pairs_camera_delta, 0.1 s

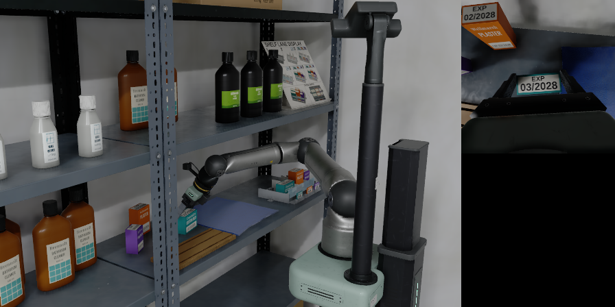R -168 208 1831, -53 74 41, 40 -21 89, 90. Base. Camera 1554, 0 -97 -23

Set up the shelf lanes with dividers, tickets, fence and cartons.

position x=+0 y=-1 z=+0 rotation rx=+0.0 ry=+0.3 rz=+0.1 grip=-6 | base forward=+0 left=+0 turn_left=+0.0
